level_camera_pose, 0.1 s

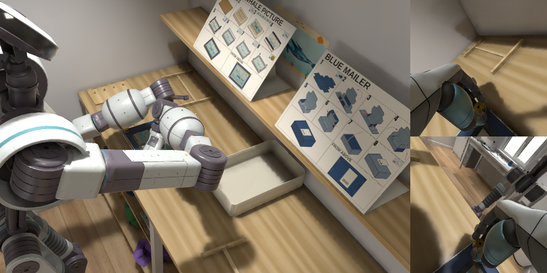R -134 1288 1168, 0 100 0, -49 0 -87, 17, tips 21 39 153, 34 75 154, 9 77 154. L -107 1286 1518, 0 100 0, 10 0 -99, 18, tips 22 -38 153, 34 -77 155, 9 -76 155. Base. Camera 1342, 4 68 73, 100 -5 0
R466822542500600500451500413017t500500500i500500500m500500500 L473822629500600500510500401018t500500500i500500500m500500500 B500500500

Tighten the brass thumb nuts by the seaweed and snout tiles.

R466822542500600500451500413000t502520493i498491497m499490495 L473822629500600500510500401000t502478492i498511496m499509495
